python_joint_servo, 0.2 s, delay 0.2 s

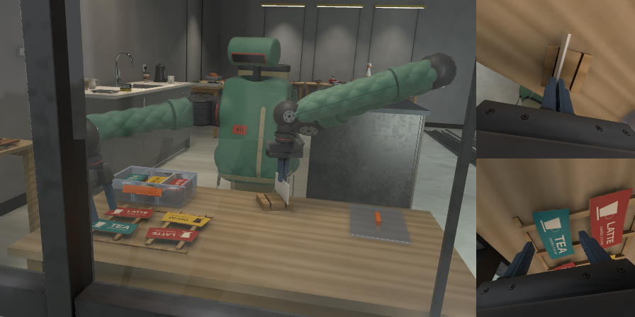R joints 81 44 -73 86 94 -90 132, 891 -251 854, 0 26 -97, -100 3 0, 79. L joints 130 50 -125 134 -74 71 97, 546 188 894, 0 0 -100, 38 -92 0, 3. Torso joints 484. Base. Camera 1797 308 1271, -95 -20 -25, -22 97 4
right.servo_j([1.419, 0.771, -1.281, 1.497, 1.637, -1.565, 2.311])
right.gripper.move(0.079)
left.servo_j([2.263, 0.872, -2.177, 2.344, -1.294, 1.246, 1.686])
left.gripper.move(0.003)
torso.move(0.484)
base.move(0.000, 0.000, 0.000)

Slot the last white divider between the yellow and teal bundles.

right.servo_j([1.419, 0.770, -1.281, 1.495, 1.637, -1.565, 2.310])
left.servo_j([2.275, 0.693, -2.076, 2.271, -1.184, 1.234, 1.699])
left.gripper.move(0.000)
